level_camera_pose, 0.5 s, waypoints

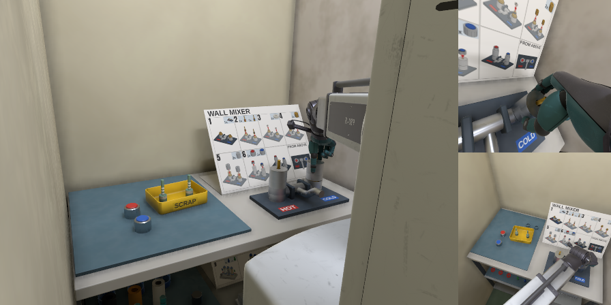R 290 332 998, -1 100 0, 39 0 92, 48, tips 15 16 122, 24 79 123, 6 80 123, -8 28 68, -17 30 58. Base. Camera 433, 1 28 96, 100 -2 0
R573583500499600500539500592048t500500500i500500500m500500500r500500500l500500500 B500500500

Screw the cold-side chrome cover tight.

R573583500500600500599500516033t501513498i499491499m500491498r500500496l500501499
